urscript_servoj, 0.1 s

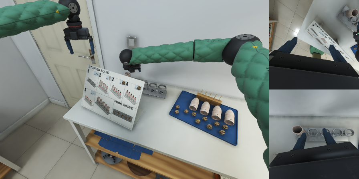R joints 97 21 -105 94 -125 81 85, 913 -3 191, 60 -23 -77, -16 -97 17, 57. L joints 106 50 -92 97 -79 98 -133, 806 298 375, 0 0 -100, 0 -100 0, 110. Torso joints 724. Base. Camera 152 2 634, 77 0 -63, 0 -100 0
servoj([1.6931, 0.3730, -1.8343, 1.6431, -2.1824, 1.4213, 1.4885]) # right
rq_move(123) # right
servoj([1.8446, 0.8774, -1.6144, 1.6963, -1.3840, 1.7097, -2.3144]) # left
rq_move(0) # left
set_torso([0.724])
set_base([0.000, 0.000, 0.0000])

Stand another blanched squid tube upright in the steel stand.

servoj([1.7185, 0.4066, -1.8769, 1.6868, -2.1571, 1.4146, 1.3331]) # right
servoj([1.8414, 0.8805, -1.6157, 1.6992, -1.3865, 1.7058, -2.3146]) # left
set_torso([0.728])
